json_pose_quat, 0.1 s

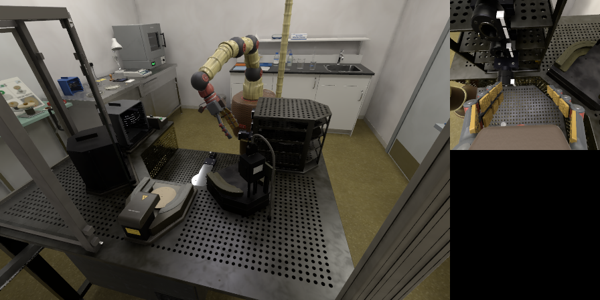R 721 219 404, -17 49 -86, 95 32 0, 104. Base. Camera 1482 682 882, -69 -46 -55, -54 84 -4
{"arm": {"position": [0.721, 0.219, 0.404], "rotation": [0.218, -0.560, -0.784, -0.158], "gripper": 0.104}, "base": [0.000, 0.000, 0.000]}

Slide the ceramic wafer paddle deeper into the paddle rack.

{"arm": {"position": [0.724, 0.207, 0.381], "rotation": [0.217, -0.560, -0.784, -0.156]}, "base": [0.000, 0.000, -0.001]}
